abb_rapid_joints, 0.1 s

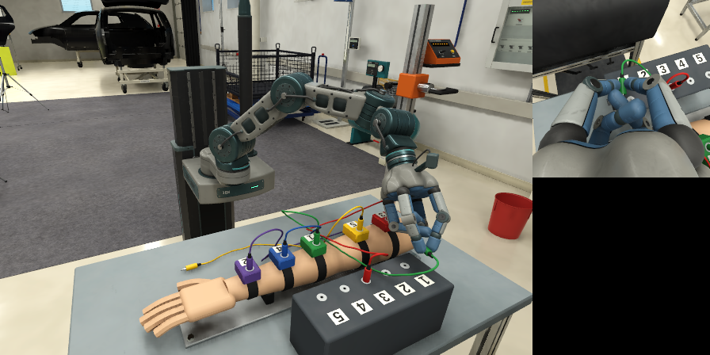R joints 1 -36 42 63 43 35 150, 817 162 175, 67 -22 -71, -70 -52 -50, 0, tips 0 -15 159, 20 0 160, 0 -14 130, 24 0 98. Torso joints 535. Base. Camera 1150 -339 552, -81 40 -42, 44 90 1
MoveAbsJ [1.3,-35.8,42.1,63.3,42.9,34.6,149.9], vmax, fine, tool0;
g_MoveTo 0.0;
Set_thumb [0.0,-14.7,159.1];
Set_index [19.7,0.0,159.5];
Set_middle [0.0,-13.9,130.1];
Set_ring [23.6,0.0,98.1];
Set_torso [534.9];
Set_base [0.0,0.0,0.0];

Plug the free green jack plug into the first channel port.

MoveAbsJ [3.2,-40.7,32.7,71.0,46.5,36.5,149.0], vmax, fine, tool0;
Set_thumb [0.0,-1.1,152.7];
Set_index [3.3,0.0,151.9];
Set_middle [0.0,-17.9,126.6];
Set_ring [23.5,0.0,99.4];
